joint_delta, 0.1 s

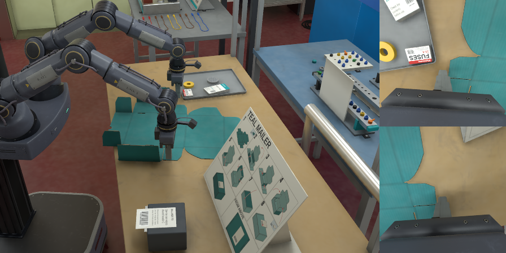R joints -13 64 -30 56 8 63 -6, 636 -213 41, 0 0 -100, 2 -100 0, 0. L joints -16 65 -39 59 16 62 -9, 629 216 42, 0 0 -100, 2 -100 0, 0. Torso joints 547. Base. Camera 799 -1393 977, -6 82 -56, 100 7 0

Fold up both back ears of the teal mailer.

R503510502496501493501500 L504509503498501492500501 B500500500
